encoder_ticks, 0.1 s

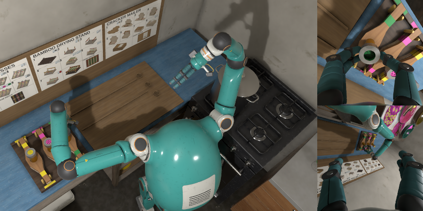R joints 168 53 -50 80 -37 92 154, 181 37 636, 0 67 -75, -64 57 51, 126, tips 0 -75 146, 12 74 147, -12 74 147. L joints 138 127 -109 110 -80 94 156, 344 525 150, -1 -1 -100, -83 55 0, 39, tips 0 28 145, 12 -28 147, -12 -28 146. Torso joints 400. Base. Camera -459 524 1600, 46 -31 -83, -37 -92 13
3965,2650,1476,2956,1631,3100,3802,126,0,-75,146,12,74,147,-12,74,147,3620,3491,805,3301,1141,3122,3828,39,0,28,145,12,-28,147,-12,-28,146,400,0,0,2048

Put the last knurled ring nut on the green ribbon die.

3969,2647,1475,2949,1630,3103,3801,126,0,-75,146,12,74,147,-12,74,147,3618,3489,801,3298,1144,3116,3620,24,0,3,136,12,-8,141,-12,-9,140,399,0,0,2048
